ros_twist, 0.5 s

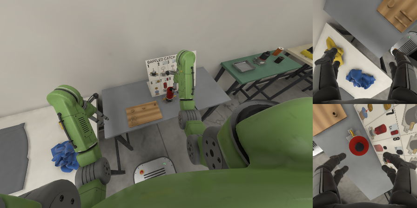R 565 -320 173, 18 -4 -98, 88 -44 18, 89, tips 19 -53 147, 18 52 147, -18 52 146, -18 -52 146. L 483 235 196, 26 3 -97, -76 -61 -22, 126, tips 18 74 147, 18 -74 147, -18 -74 147, -18 74 147. Base. Head -17 57. Camera 100 -21 758, 51 -16 -84, -30 -95 0

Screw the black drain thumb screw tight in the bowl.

right_twist: {linear: {x: -0.009, y: -0.108, z: 0.109}, angular: {x: -0.17, y: -0.30, z: -0.02}}
right_gripper: {position: 0.126}
right_thumb: {thumb_x: 0.000, thumb_y: -0.028, thumb_z: 0.001}
right_index: {index_x: 0.000, index_y: 0.028, index_z: 0.000}
right_middle: {middle_x: 0.000, middle_y: 0.028, middle_z: 0.000}
right_ring: {ring_x: 0.000, ring_y: -0.028, ring_z: 0.000}
left_twist: {linear: {x: 0.000, y: 0.000, z: 0.000}, angular: {x: 0.00, y: 0.00, z: 0.00}}
left_gripper: {position: 0.126}
left_thumb: {thumb_x: 0.000, thumb_y: 0.000, thumb_z: 0.000}
left_index: {index_x: 0.000, index_y: 0.000, index_z: 0.000}
left_middle: {middle_x: 0.000, middle_y: 0.000, middle_z: 0.000}
left_ring: {ring_x: 0.000, ring_y: 0.000, ring_z: 0.000}
cmd_vel: {linear: {x: 0.000, y: 0.000}, angular: {z: 0.000}}
head: {pan: 0.00, tilt: 0.00}
